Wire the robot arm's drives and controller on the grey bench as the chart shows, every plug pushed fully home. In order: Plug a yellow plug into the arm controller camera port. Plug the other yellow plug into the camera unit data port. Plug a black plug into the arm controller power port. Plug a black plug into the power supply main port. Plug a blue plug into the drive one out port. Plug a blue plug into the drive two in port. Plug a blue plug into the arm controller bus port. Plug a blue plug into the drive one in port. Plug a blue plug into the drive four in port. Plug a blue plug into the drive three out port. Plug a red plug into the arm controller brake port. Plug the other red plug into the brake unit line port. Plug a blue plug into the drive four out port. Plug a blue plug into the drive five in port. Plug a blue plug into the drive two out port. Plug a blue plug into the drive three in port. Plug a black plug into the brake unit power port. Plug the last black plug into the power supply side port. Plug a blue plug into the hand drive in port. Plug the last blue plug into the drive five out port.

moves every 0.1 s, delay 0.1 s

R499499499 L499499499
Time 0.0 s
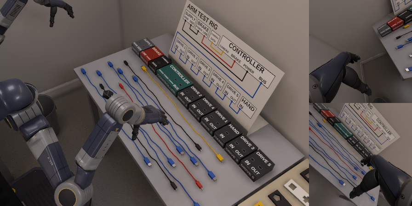C548 R489725423500600500573500569096t515488623i521606624m504606625r487607622l472604602e434726361 L382725589500600500428500431096t515512623i521394624m504394625r487393622l472396602e307725553

B502498499
R499500500 B509492495
B517484491
B526477487
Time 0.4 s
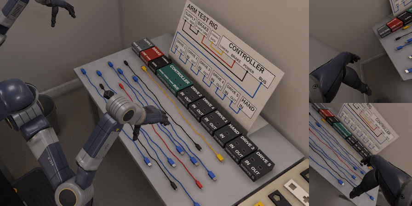C548 R491725421500600500573500568096t515488623i521606624m504606625r487607622l472604602e436726361 L386725589500600500427500432096t515512623i521394624m504394625r487393622l472396602e310725553

B533470483
L503500499 B538464479
B542461477
B545458476
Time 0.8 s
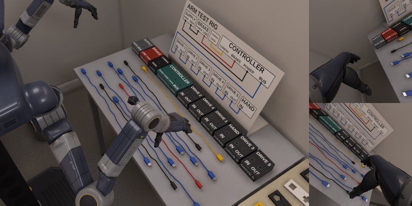C548 R512725413500600500577500564096t515488623i521606624m504606625r487607622l472604602e451726356 L416725586500600500423500436096t515512623i521394624m504394625r487393622l472396602e335725555

B546457475
B546457475
B544459476
B541462479
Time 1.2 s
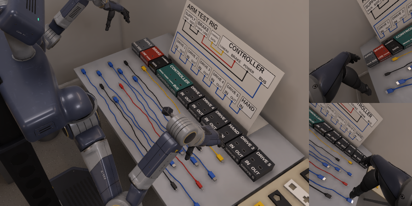C548 R538726400499600500582500558096t515488623i521606624m504606625r487607622l472604602e472726348 L456725580500600500418500442096t515512623i521394624m504394625r487393622l472396602e372725555

B536467481
B530473484
B522479488
B514487492
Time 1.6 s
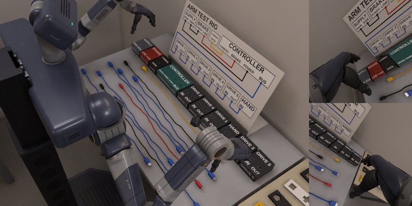C548 R556726389499600500585501553096t515488623i521606624m504606625r487607622l472604602e489726340 L485725573499600500415500447096t515512623i521394624m504394625r487393622l472396602e401725553

B506495497
hold
hold
hold
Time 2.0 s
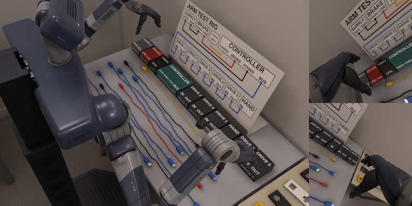C548 R558725387500600500585500552096t515488623i521606624m504606625r487607622l472604602e492726338 L488725572500600500415500447096t515512623i521394624m504394625r487393622l472396602e408725552

hold
hold
hold
hold
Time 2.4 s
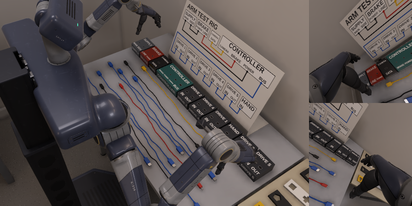C548 R559726387499600500585500552096t515488623i521606624m504606625r487607622l472604602e493726338 L489725572500600500415500448096t515512623i521394624m504394625r487393622l472396602e408725552

hold
Rm500499500
Ri498500500m500488501r500494501l500499500
Ri496500500m500457488r500467498l502482507
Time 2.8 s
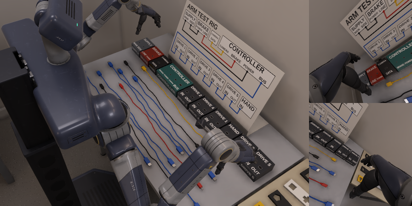C548 R559725387500600500585500552096t515488623i521606624m504605625r487606622l472604602e493726338 L489725572500600500415500447096t515512623i521394624m504394625r487393622l472396602e408725552

Ri495500500m502443464r502439474l505451500
Rm502459455r502447453l507439474
Ri498500500m502483467r504473453l505458452
Rl503486463
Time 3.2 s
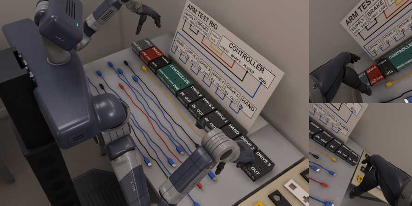C548 R559725387500600500585500552072t515488623i516604624m506546585r490542585l478543589e493726338 L489725572500600500415500447096t515512623i521394624m504394625r487393622l472396602e408725552

Rm500498493r500499492l500500482
Rr500500498l500501496
Rr500500498l500501497
Rr500500498 Li498500500m500512501r500507501l500501500
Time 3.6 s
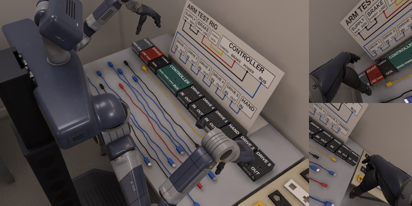C548 R559725387500600500585500552072t515488623i515606624m506543575r490540569l478538561e493726338 L489725572500600500415500447096t515512623i521394624m504394625r487393622l472396602e408725552

Rr500500498 Li496500500m500543488r500533498l502518507
Rr500500498l501500500 Li495500500m501558464r502561474l505549500
Lm502541455r502553453l507561474
Li498500500m502517467r504528453l505542452
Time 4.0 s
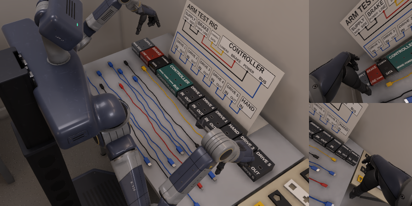C548 R559725387500600500585500552072t515488623i515606624m506543574r490540567l479539560e493726338 L489725572500600500415500447076t515512623i517395624m505448600r487447606l474435607e408725552

Lm501504487r502506474l503514463
Lm500502493r500501492l500500482
Lr500499495l500498494
R495501509502500501500t500507502i500493502 L488499500498500497500t500493501i500507501m500500497
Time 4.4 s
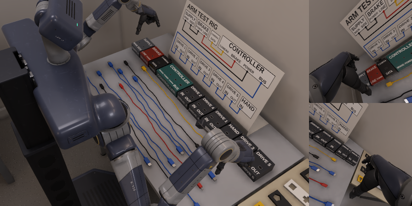C548 R559725387500600500585500552072t515488623i515606624m506543574r490540566l479539560e493726338 L489725572500600500415500447072t515512623i515395624m506456576r490461570l478462561e408725552

R486503528505499502500t500512502i500489502 L466497500495500491500t500488502i500511502
R478504543507498503500t500511501i500488501 L449496501493500487500t500487501i500512501
R475504547508498503500t500510500i500489500e507511512 L443496502492501486500t500488500i500513500
R475505547509499504500t500508499i500490499e507510513 L443496501490501487500t500490500i500511500
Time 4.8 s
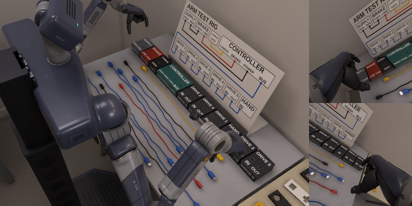C548 R552727401496600508584499554053t515500625i515592626m506543574r490540566l479539560e494730341 L473724572514599492415508447052t515499625i515408626m506456574r490460566l478460559e398733547

R477505547509499505500t500510500i500489500e509511515 L445495501488501489500t500489500i500511500
R478505546508498504500t500511500i500488500e510511517 L446495501488501495500t500488500i500512500e471502488
R477506546508499504500t500511500i500488500e510511518 L447496501489501505500t500490500i500512500e461482499
R477506547509499504500t500510500i500488500e510511519 L458496500492501509500t500491500i500511500e463475504
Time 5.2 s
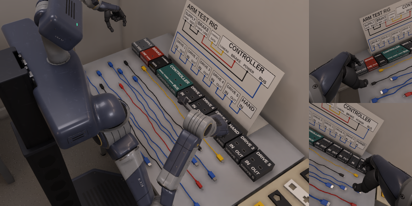C548 R542730423489597520583497555033t515512625i515578626m506543574r490540566l479539560e498734348 L450722572525594476416509446030t515485625i515423626m506456574r490460566l478460559e385739538

R477505546509499504500t500509500i500495500 L478497500496501506500t500491500i500505500e481484503
R477505546508499505500t500509500i500495500 Lt500499499i500504499e496495502
R478506546508500505500t500506499i500490498m500500499r500500499l500500499 Lt501487497i502516496m500500498r500500498l501500499
R478506546508500505500t500501500i500498500m500501500l500500499 Lt500498500i500502500m500500499r499500500l501500500
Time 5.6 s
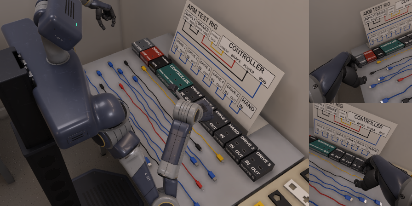C548 R531732445482593532583497556017t515524625i516569625m506543574r490540566l479539560e503739357 L441721572518594471415500447018t515477624i516432625m506456574r490460566l478460559e375732539

R476505546508500505500t500508498i500493498 Lt501485497i501511497m500500499r500500499l500500499
R476505546508501505500t500501500i500503501m500500501l500500501 Lt499503501i498493502m500500501r500500501l500501501
R477505545508502505500e506509528
R477506545508502505500e505507529 Ll500500501
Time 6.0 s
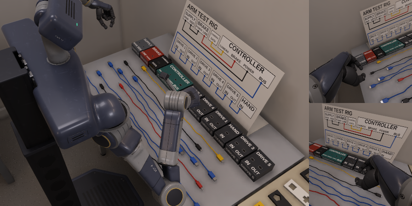C548 R521734466475587543584497555011t515528624i516565625m506544574r490540566l479539559e507744370 L441721572518594471415500447008t515469623i516437625m506456573r490460566l479461559e375732539

R477506546508503505500i499502500e504507532
R477505546507505505500e504506535
R477505546506506504500e504504538
R476506546505506504500e504502540
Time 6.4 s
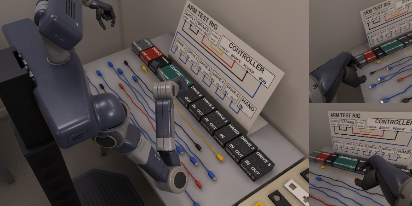C548 R511737488471580553587498549014t515526624i515568625m506543575r490540566l478539560e510746384 L441721572518594471415500447015t515474624i515433626m506456574r490460566l478461560e375732539

R476506546504507504500e503499543
R477505546504509503500e502496547
R477504546503509502500e499493549
R477504546502509501500e496490551
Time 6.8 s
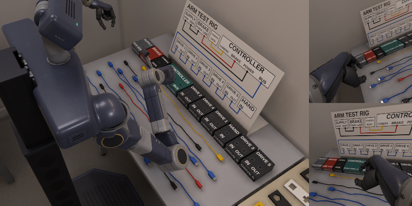C548 R500740510474575560592501539014t515526624i515568625m506543575r490540566l478539560e511746404 L441721572518594471415500447015t515474624i515433626m506456574r490460566l478461560e375732539

R477505545502510501500e493488551
R478507544501510501500e488487549
R479510542500510500500e484487545
R481513538501509500500e481488540
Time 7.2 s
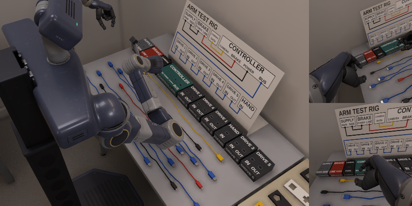C548 R490743531482574564597502526014t515526624i515568625m506543575r490540566l478539560e508741426 L441721572518594471415500447015t515474624i515433626m506456574r490460566l478461560e375732539

R484517534501509500500e480490534
R488523528500510500500
R493532520500510499500 L500499498
R497539515500508499500
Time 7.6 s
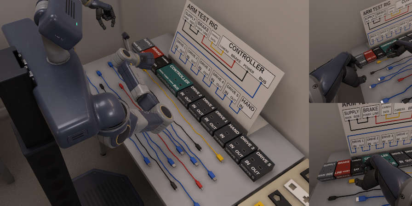C548 R484752545491574566599501512014t515526624i515568625m506543575r490540566l478539560e499736442 L441721572518594471415500447015t515474624i515433626m506456574r490460566l478461560e375732539

R498542512500506499500
R499533509e489501506
R500516503500501500500
hold
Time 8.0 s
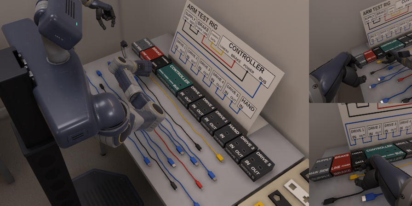C548 R483768551497574567600500504014t515526624i515568625m506543575r490540566l478539560e492738446 L441721572518594471415500447015t515474624i515433626m506456574r490460566l478461560e375732539

hold
hold
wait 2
R500499498 L499499498
hold
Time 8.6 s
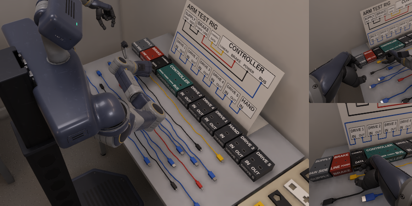C548 R483768551497574567600500504014t515526624i515568625m506543575r490540566l478539560e492738446 L441721572518594471415500447015t515474624i515433626m506456574r490460566l478461560e375732539

R500499498
hold
hold
R500506504
R500513509
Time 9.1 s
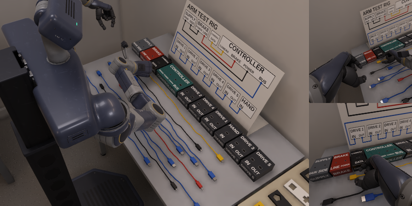C548 R483769551497574567600500504014t515526624i515568625m506543575r490540566l478539560e492738445 L441721572518594471415500447015t515474624i515433626m506456574r490460566l478461560e375733539

R500513508
R500510504501501500500
R500508500
R499507498500499500500
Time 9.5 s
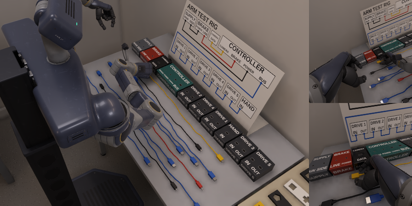C548 R483774554498574567600500504014t515526624i515568625m506543575r490540566l478539560e489737447 L441721572518594471415500447015t515474624i515433626m506456574r490460566l478461560e375733539

R496504496500495500500
R493501494500491500500
R492500493500489500500
R492500494500490500500t499499500
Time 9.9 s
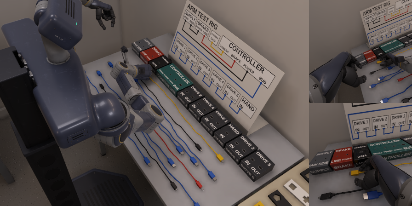C548 R481776553491574566599500513014t516526624i515568625m506543575r490540566l478539560e490739445 L441721572518594471415500447015t515474624i515433626m506456574r490460566l478461560e375733539

R495500496500494500500
Ri500499500
hold
hold
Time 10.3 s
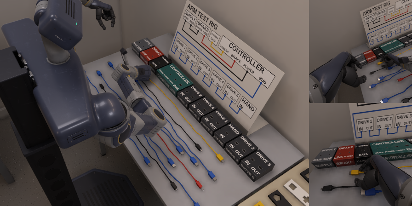C548 R479776552486574566598500520014t515526624i515568625m506543575r490540566l478539560e493741441 L441721572518594471415500447015t515474624i515433626m506456574r490460566l478461560e375733539

hold
R500496499500493500500e509497497
R501493500500487501500t499498501
R503492503500486501500t500499501
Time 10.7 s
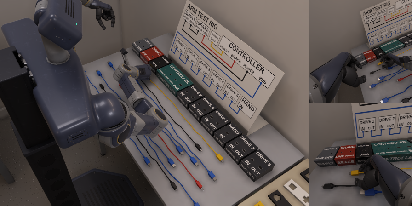C548 R479775552482574564596500527014t515526624i515568625m506543575r490540566l478539560e494741441 L441721572518594471415500447015t515474624i515433626m506456574r490460566l478461560e375733539

R503494506500485500500
R503496507500486500500t500501500
R502499506500489501500t500507499i500496500
R501504503t500508499i500495500
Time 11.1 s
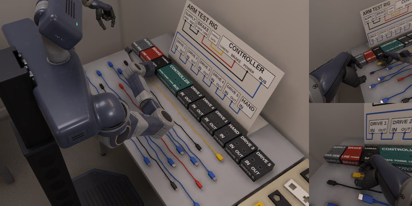C548 R480774554468575558588501547015t515525625i515567625m506543575r490540566l478539560e500739438 L441721572518594471415500447015t515474624i515433626m506456574r490460566l478461560e375733539

R501508500i500495500
Rt500504500i500494500
R500501498t500503500i500494500
R500500498500499500500t501503499i501495498
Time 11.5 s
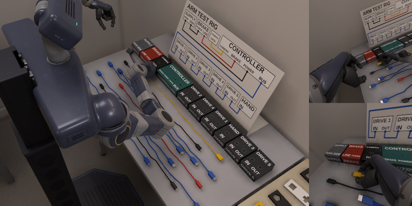C548 R480776555466574558587502549005t515532624i515562626m506543575r490540566l478539560e500739438 L441721572518594471415500447015t515474624i515433626m506456574r490460566l478461560e375733539

Rt501514495i502486494m500500497r500501498l501500498
R499500499t502524490i504477489r500500497
Rt503529487i505473487m500500497r500500497l501500497
Rm500500497r500500497
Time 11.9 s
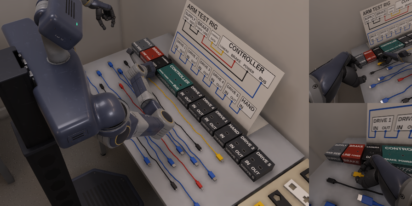C548 R480776555465574557586502550003t515534624i517560625m506544572r490540563l479539558e500739437 L441721572518594471415500447015t515474624i515433626m506456574r490460566l478461560e375733539

Rm500500497r500500497l501500497
Rt503524490i503476489m500500497r500500497
Rt502516495i502483494m500500497r500500497l500500498
Rt501509497i501490497
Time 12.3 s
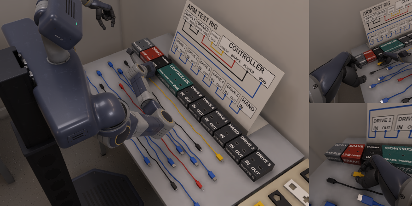C548 R480776555465574557587502550002t515534624i517560625m506544568r490540560l479539555e500739438 L441721572518594471415500447015t515474624i515433626m506456574r490460566l478461560e375733539

Rt500503499i500496499m500500501r500500501
Rt500499500i500500499l500500501
R500499499t500499500i500501500
Rt500498500i500503500
